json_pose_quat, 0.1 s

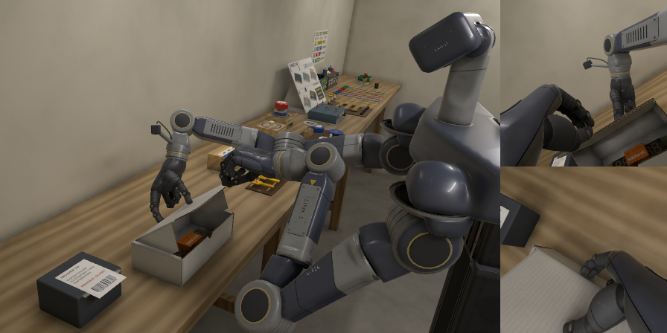R 614 -39 962, -62 57 -54, 72 13 -69, 79, tips 15 0 124, 24 94 125, 7 94 125, -10 41 66, -21 40 59. L 464 5 1089, 57 -10 -81, -80 15 -58, 0, tips 15 -43 124, 23 -53 125, 7 -51 125, -10 -41 60, -21 -40 54. Base. Camera 237 868 1495, 19 -91 -38, -97 -24 9
{"right": {"position": [0.614, -0.039, 0.962], "rotation": [0.478, -0.659, -0.579, 0.050], "gripper": 0.079, "thumb": [0.015, 0.000, 0.124], "index": [0.024, 0.094, 0.125], "middle": [0.007, 0.094, 0.125], "ring": [-0.010, 0.041, 0.066], "little": [-0.021, 0.040, 0.059]}, "left": {"position": [0.464, 0.005, 1.089], "rotation": [0.197, -0.608, 0.733, -0.233], "gripper": 0.000, "thumb": [0.015, -0.043, 0.124], "index": [0.023, -0.053, 0.125], "middle": [0.007, -0.051, 0.125], "ring": [-0.010, -0.041, 0.060], "little": [-0.021, -0.040, 0.054]}, "base": [0.000, 0.000, 0.000]}

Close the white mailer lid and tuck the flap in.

{"right": {"position": [0.615, -0.039, 0.960], "rotation": [0.476, -0.660, -0.579, 0.048], "gripper": 0.077, "thumb": [0.013, 0.002, 0.124], "middle": [0.006, 0.094, 0.125], "little": [-0.021, 0.040, 0.058]}, "left": {"position": [0.464, 0.005, 1.087], "thumb": [0.015, -0.045, 0.123], "index": [0.023, -0.051, 0.124], "middle": [0.006, -0.049, 0.125]}}
